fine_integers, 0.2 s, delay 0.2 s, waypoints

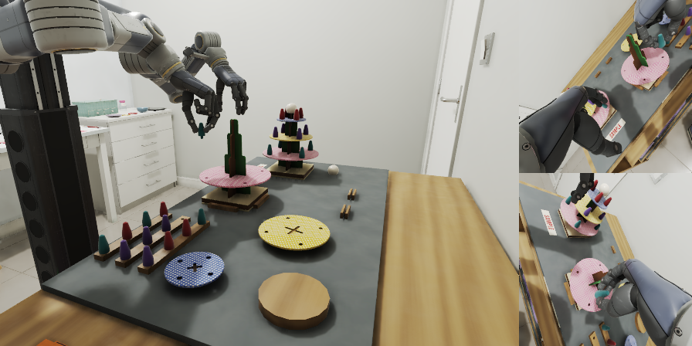R 375 79 198, 10 -15 -98, 81 58 -1, 11, tips 15 33 124, 24 59 126, 6 58 125, -10 40 64, -21 40 57. L 333 309 219, 0 0 -100, -94 33 0, 81, tips 15 1 124, 23 -95 125, 6 -95 125, -10 -41 66, -22 -39 59. Base. Camera 822 -595 326, -38 88 -30, 92 39 0
37460,7852,19835,13603,26542,-1295,1103,1542,3259,12438,2401,5892,12578,633,5833,12534,-959,4015,6358,-2136,3954,5744,33336,30900,21931,18125,-25644,-38,8103,1479,108,12411,2343,-9476,12541,621,-9515,12535,-965,-4064,6592,-2163,-3945,5900,0,0,0

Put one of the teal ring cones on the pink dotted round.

40099,14413,15835,10922,27671,-900,653,1442,3559,12438,2382,5804,12551,661,5737,12523,-964,4023,6411,-2121,3953,5730,33327,30813,21909,18123,-25645,-31,8100,1520,173,12416,2332,-9463,12608,544,-9508,12532,-966,-4066,6606,-2141,-3950,5880,-23,5,1
